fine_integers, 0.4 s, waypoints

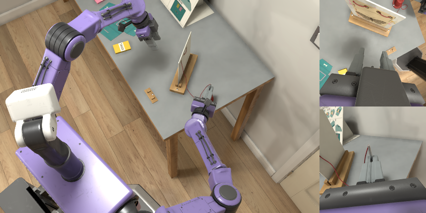R 673 -1 913, 89 41 -17, 42 -91 0, 4. L 617 260 1061, 20 -28 -94, -81 -58 0, 41. Base. Camera 69 -381 2162, 29 34 -89, 71 -71 -4
67272,-68,91329,-21625,-4752,-18167,358,61694,26027,106064,26148,-13457,4682,4050,0,0,0

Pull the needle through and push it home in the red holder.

67181,-112,89719,-21598,-4771,-18034,0,61683,26016,106075,26148,-13457,4683,4050,19,0,4
